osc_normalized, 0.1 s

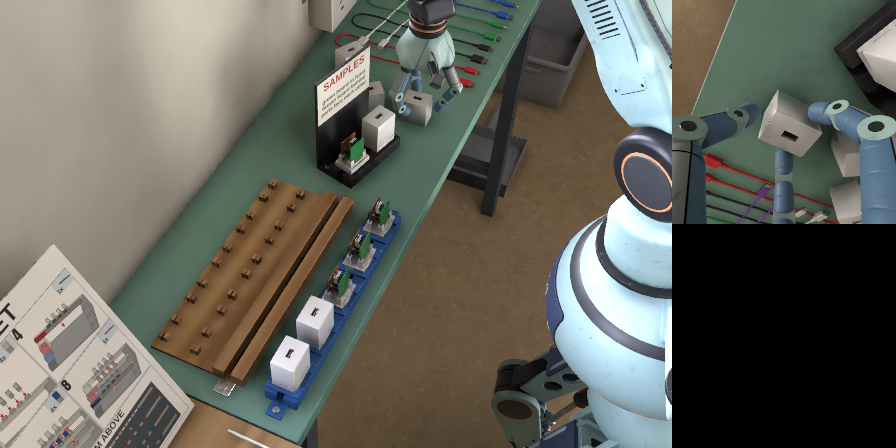R 332 -314 43, 0 0 -100, 99 -16 0, 48, tips 0 -32 146, 28 17 146, -28 16 146. Base. Camera 215 805 1031, 15 -63 -76, -97 -23 0

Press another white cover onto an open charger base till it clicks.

[-0.001, 0.001, -0.004, 0.000, 0.000, 0.000, 0.41, 0.000, 0.012, 0.000, -0.010, -0.005, 0.000, 0.000, 0.000, 0.000, 0.000, 0.000, 0.000]
